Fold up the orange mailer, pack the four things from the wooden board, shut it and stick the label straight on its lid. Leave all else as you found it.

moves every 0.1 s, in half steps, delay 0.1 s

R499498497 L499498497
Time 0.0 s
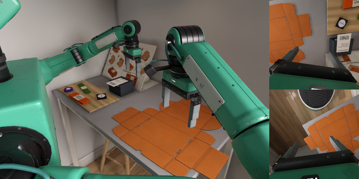C526 R532579366500600499455501589110e554563285 L496585472499600500455500589110e417569500

B497496505
B491486519
R496498495 B484473537
B478461551
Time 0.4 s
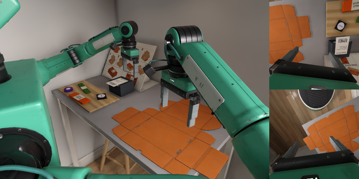C526 R531579367500600499451501587110e555563286 L491586471499600499451500587110e413569497

B474454559
B473452562
B475456559
L500502503 B479463550
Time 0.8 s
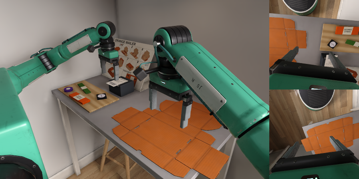C526 R524578364500600499438501579110e562563289 L469584461500600500438500579110e386568474

B485474535
B492488517
hold
hold
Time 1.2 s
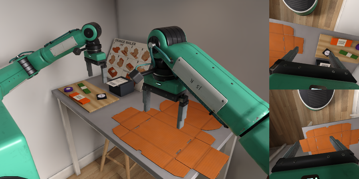C526 R521579362500600499430501572110e565563293 L455585453500600500430500571110e371569457

hold
hold
hold
hold
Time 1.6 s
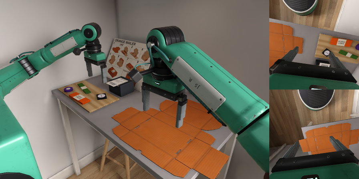C526 R520579363500600499430501571110e565563293 L454585454500600499430500571110e370569457

hold
R518510506500514500492e502492487 L518500508508502491500e503492500
R540522513500530500479e508482472 L540500521517504480492e493478501
R561534522500542500500e507464465 L572492541531510465500e490470501
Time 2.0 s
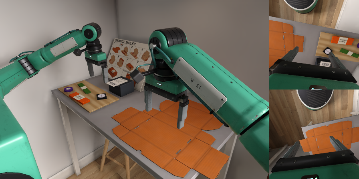C526 R523580364500600499436501577100e565562292 L457585456504600503431501572107e370568457

R572542528502552499485e504454468 L599482560543516452494e499486498
R579544530502556499500e502456472 L610464569554522446500e507502499
R579544530503558500487e501482486 L610448569561526448495e504512502
R580544529503558500500e500506500 L602428557566530451500
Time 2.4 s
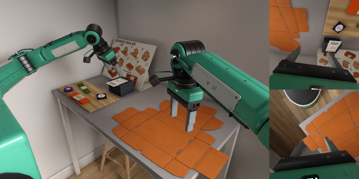C526 R539590371500600499470501595065e566554285 L478580469539586532441497581091e370564457

R579544530502558499487 L593414544569532454494
R579544530502558499500 L584402528571534460500
R576546530502556499486 L574398513574534463495
R579546530502556499500 L566396496575534467500
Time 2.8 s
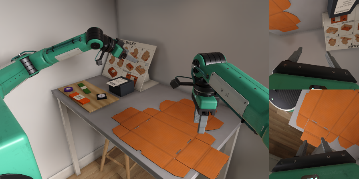C526 R556600378500600499513501599039e566556286 L498562478571546552457470585080e371567457

R577546531502558499487 L558396482577532473495e511508501
R577544531502558499500 L551402464578532475500e511506501
R573542530502554499493 L543410449580532479494e518512500
R561536524502546499500 L539424438581530483500e518520500
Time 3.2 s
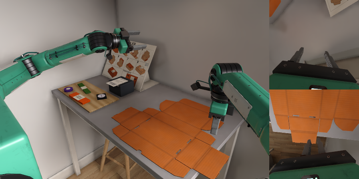C526 R573610384500600499553501585015e566560291 L511541473589501546467433567069e373568457

R544526517502534499500 L534434429579530485495e518516500
R523514509502518499500 L530452419582530488500
L528466413582528491495
L525486410581528493500
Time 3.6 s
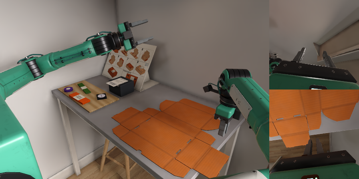C526 R582615388500600500570500572014e564563296 L518529458595473516470408524059e377570457

R499498498 L521504411583528495495
L521526414582528498500
L520542419579526500495
L520560428580526505500
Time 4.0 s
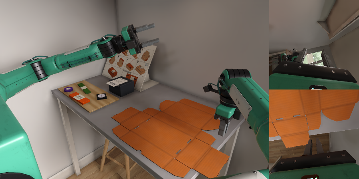C526 R582615388500600500570500572014e564563296 L523531439594472479467410473049e382573457

L519576436582526506495
L516594452580526510500
L513608465578526514494
L507616483579528519500
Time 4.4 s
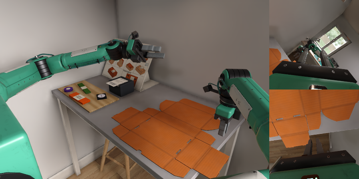C526 R582615388500600500570500572014e564563296 L528550427587500451462438432038e388570457

L503624500578528523495
L497632518574526528500
L490634535573526532494e542454493
L478628554572526538500
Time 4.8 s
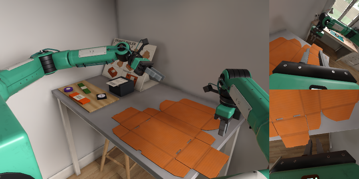C526 R582615388500600500570500572014e564563296 L528578428572545447453476415027e395563457

L468620567571526542494
L457610582566524549500
L446598591563522554495
L438576596557520557500
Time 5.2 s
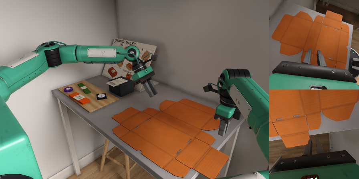C526 R582615388500600500570500572014e564563296 L521605444541586470439500420016e404554455

L434554589550516558500e561462476
L445530565536510545500
L464512541523504530500
L482506518510502515500
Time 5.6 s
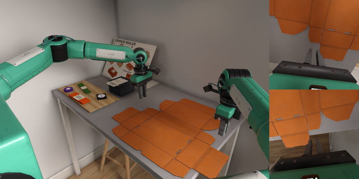C526 R582615388500600500570500572014e564563296 L508616461504600497430501428016e414546451

L493500504504500505497
L497498497500500500497
hold
hold
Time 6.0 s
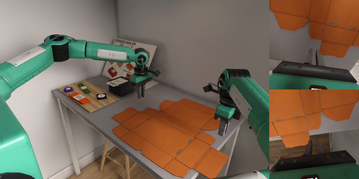C526 R582615388500600500570500572014e564563296 L507616463500600500430500429013e415545450

hold
hold
hold
R496496498 L497498497
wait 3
R499520498 L500520494
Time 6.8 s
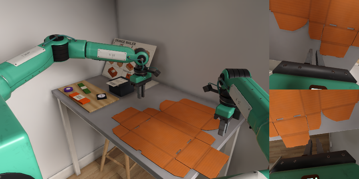C526 R581615388500600500570500572014e564563296 L507616463500600500430500429013e415545450

R498544501 L502544493
R500560503 L503558492
R500560506 L503556492
R497546503 L502542493
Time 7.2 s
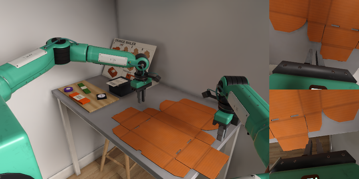C526 R581623388500600500570500572014e564567297 L508624462500600499430500429013e417549450

R496528501 L500528494
R493514504 L505514493
R490508506 L508508491
R487504509 L511502488
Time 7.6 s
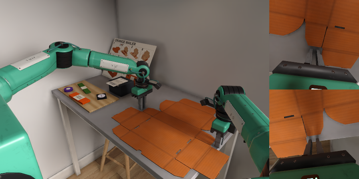C526 R581631389500600500570500572014e564570298 L509632460500600500430500429013e418553450

R484500509 L510500484
R482500497 L501502480
R476500481500502500500 L489502478
R464500465 L479502463500504500500
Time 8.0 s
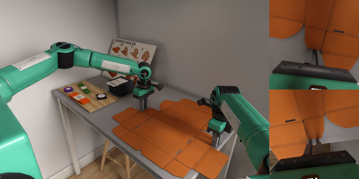C526 R578631390500600500570500572014e563570298 L510632458500600500430500428012e420553449

R457500453501502502500 L472502453e481490506
R461500457501502502500 L474502454499504498500e485490505
R471498469500502503500 L481500466497504500504
R487490479 L485492486
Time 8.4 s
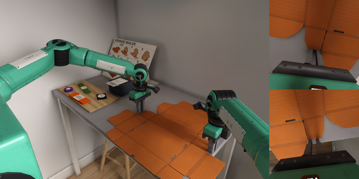C526 R572631382501600500572499570014e566571289 L505632451500600501429501430012e415550451

R498478489503500503517 L486478496499500498509
R489460502508500506500 L486460483500500494500
R465452517513500512538 L488450455501502492505
R438464535521500521500 L486464425504502486500
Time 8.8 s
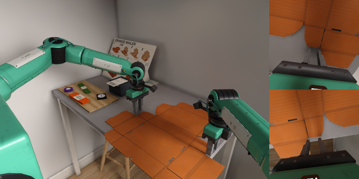C526 R570627380498600502572500569031e567570285 L502627448501600500428501431023e411547452

R417486548528500529533 L483484407504502480504
R410498551533500532500 L478494398503502479500
R411500550533500532521 L477494396503502479505
R425498541528500526500e494536500 L478494395504502480500e492484499
